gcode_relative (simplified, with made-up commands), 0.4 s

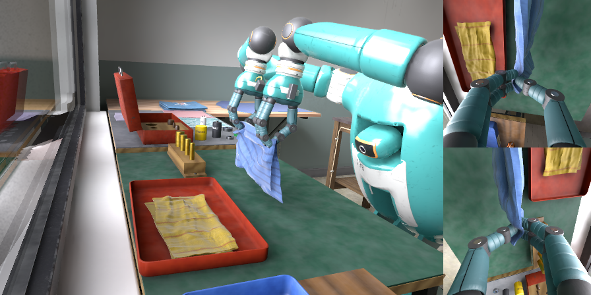R 482 -162 178, 18 -1 -98, 98 -8 18, 0, tips 0 -7 142, 12 6 145, -12 6 145. L 497 43 180, 17 -1 -98, -98 7 -17, 0, tips 0 6 143, 12 -7 145, -12 -7 145. Base. Camera 865 696 349, -35 -90 -25, -94 34 6

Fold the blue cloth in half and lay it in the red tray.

T1 G91 G1 X52.7 Y33.5 Z6.6 A-0.6 B-5.0 C0.9 S0.0
T2 G91 G1 X50.1 Y35.1 Z6.5 A-0.6 B-4.9 C0.6 S0.0
